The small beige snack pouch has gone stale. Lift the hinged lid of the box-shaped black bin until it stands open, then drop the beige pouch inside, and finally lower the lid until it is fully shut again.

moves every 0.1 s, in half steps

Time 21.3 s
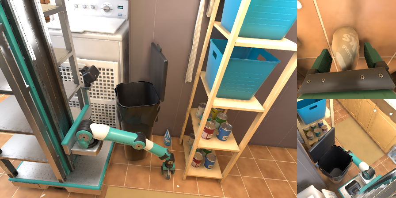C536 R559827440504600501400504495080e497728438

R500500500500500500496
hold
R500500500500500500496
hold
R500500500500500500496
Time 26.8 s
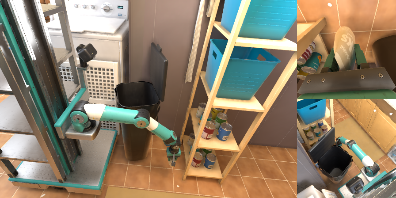C536 R560771435503600507400503495038e500670432

R500466500e499466498
R502460499e499462498
R500462500e497460499
R500460500e498460501
R500456500e500456500
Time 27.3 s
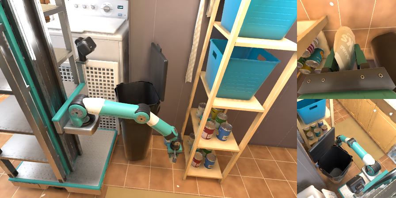C536 R560760435503600507400503495038e500660432

R500456500e500456500
R498464501e500462500
R500464500e500464500
R500468500e500468500
R500470500e499470498
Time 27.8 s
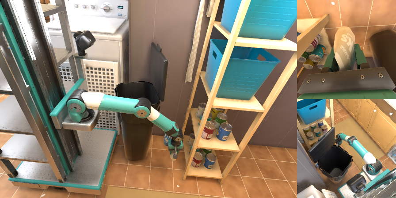C536 R560751435503600507400503495038e500649432

R500468500e497466499
R502460499e499462498
R500458500e500458500
R500460500e500460500
R500468500e498468501
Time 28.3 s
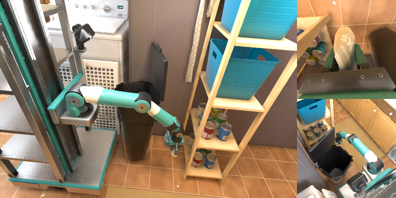C536 R560740435503600507400503495038e500639432

R500462500e498462501
R500458500e498458501
R500462500e497460499
R500470500e498470501
R500478500e497476499
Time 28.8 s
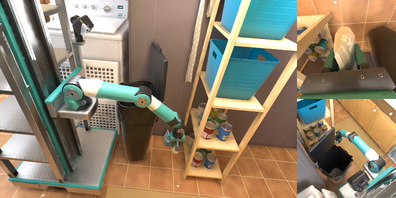C536 R560731435503600507400503495038e500630432

R500484500e500484500
hold
hold
hold
hold
R500496500
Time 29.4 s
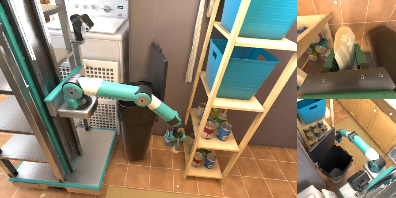C536 R560730435503600507400503495038e500628432

R500492500e500492500
R500486500e500486500
R500478500e499478503
R500470500e500470500
R501464502e500464500
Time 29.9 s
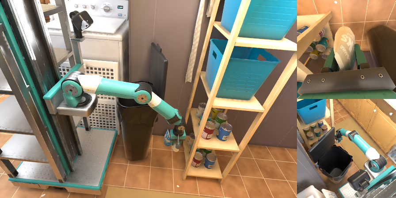C536 R560725435503600507400503495038e500623432

R500458500e500456500
R500460500e500460500
R500462500e500464500
R500460500e497458499
R500458500e499458498
